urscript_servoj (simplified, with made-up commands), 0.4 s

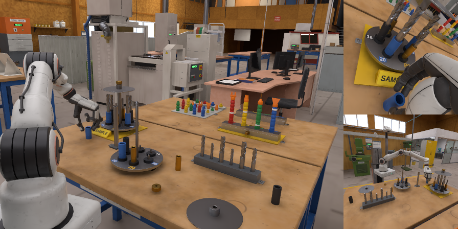R joints -35 57 53 -63 81 72, 755 335 62, 0 -1 -100, 70 -71 0, 34, tips 22 37 176, 33 94 178, 9 92 178, -14 58 93, -30 55 85. Torso joints 496. Base. Camera -402 -498 539, 91 30 -28, 32 -95 3
servoj([-0.6169, 0.9908, 0.9269, -1.1016, 1.4202, 1.2530])
rq_move(191)
set_thumb([0.022, 0.037, 0.176])
set_index([0.033, 0.094, 0.178])
set_middle([0.009, 0.092, 0.178])
set_ring([-0.014, 0.058, 0.093])
set_little([-0.030, 0.055, 0.085])
set_torso([0.496])
set_base([0.000, 0.000, 0.0000])

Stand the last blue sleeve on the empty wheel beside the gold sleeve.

servoj([-0.6163, 0.9968, 0.9369, -1.1003, 1.4016, 1.2725])
rq_move(214)
set_thumb([0.021, 0.042, 0.176])
set_index([0.034, 0.085, 0.178])
set_middle([0.009, 0.084, 0.178])
set_ring([-0.014, 0.058, 0.094])
set_little([-0.030, 0.056, 0.084])
